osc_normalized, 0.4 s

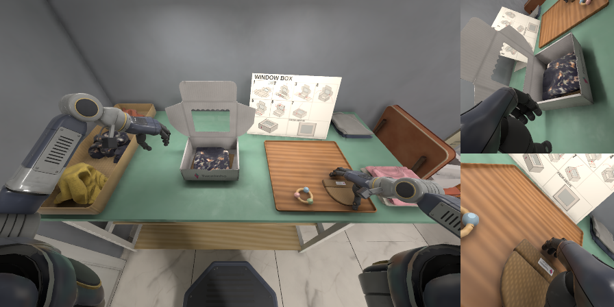R 416 -450 9, 0 0 -100, 99 14 0, 96, tips 14 -26 115, 21 121 114, 4 121 115, -12 122 112, -29 118 91. L 521 273 166, 16 9 -98, -49 87 0, 43, tips 15 -18 125, 21 -76 126, 4 -76 126, -12 -76 122, -27 -78 110. Base. Head 0 49. Camera 111 0 585, 66 0 -75, 0 -100 0

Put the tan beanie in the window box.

[-0.012, -0.007, 0.010, 0.000, -0.001, -0.014, -1.00, 0.001, 0.072, 0.051, 0.000, -0.101, 0.061, 0.000, -0.090, 0.058, 0.001, -0.098, 0.057, 0.001, -0.077, 0.061, -0.001, 0.002, 0.000, 0.000, 0.000, 0.000, 0.12, 0.000, 0.000, 0.000, 0.000, 0.000, 0.000, 0.000, 0.000, 0.000, 0.000, 0.000, 0.000, 0.000, 0.000, 0.000, 0.000, 0.000, 0.000, 0.000, 0.000]
